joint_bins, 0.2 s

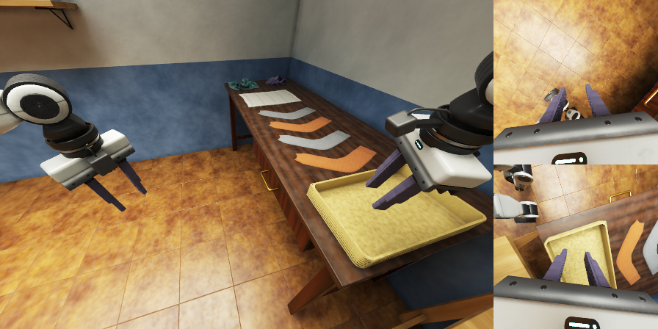R joints 141 66 -124 126 104 -85 -26, 385 -293 988, 17 -3 -98, 97 -17 17, 44. L joints 108 67 -100 114 98 -90 -75, 416 304 933, 5 -3 -100, 85 -53 6, 49. Torso joints 308. Base. Head 0 42. Camera 154 0 1284, 74 0 -67, 0 -100 0

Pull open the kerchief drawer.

128 128 128 128 128 128 128 87 117 118 129 132 113 152 133 97 128 128 128 128 128 128
